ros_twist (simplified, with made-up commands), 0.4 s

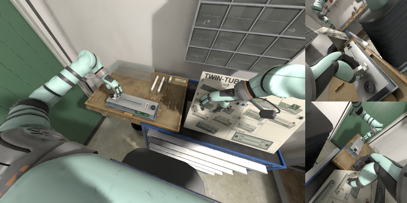R 359 -124 1144, 0 0 -100, 10 100 0, 32, tips 12 17 104, 20 62 105, 5 62 105. L 367 340 1062, -8 0 -100, 0 100 0, 9, tips 13 -29 104, 20 -51 105, 5 -51 105. Base. Head 18 52. Camera 74 24 1498, 57 19 -80, 31 -95 -1

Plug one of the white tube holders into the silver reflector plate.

right_twist: {linear: {x: 0.001, y: 0.000, z: 0.000}, angular: {x: 0.00, y: 0.00, z: 0.00}}
right_gripper: {position: 0.033}
right_thumb: {thumb_x: 0.000, thumb_y: 0.000, thumb_z: 0.000}
right_index: {index_x: 0.000, index_y: 0.000, index_z: 0.000}
right_middle: {middle_x: 0.000, middle_y: 0.000, middle_z: 0.000}
left_twist: {linear: {x: 0.005, y: 0.001, z: -0.011}, angular: {x: -0.13, y: 0.55, z: -0.04}}
left_gripper: {position: 0.000}
left_thumb: {thumb_x: -0.002, thumb_y: -0.001, thumb_z: -0.001}
left_index: {index_x: 0.000, index_y: 0.000, index_z: 0.000}
left_middle: {middle_x: 0.000, middle_y: -0.002, middle_z: 0.003}
cmd_vel: {linear: {x: 0.000, y: 0.000}, angular: {z: 0.000}}
head: {pan: 0.00, tilt: 0.00}
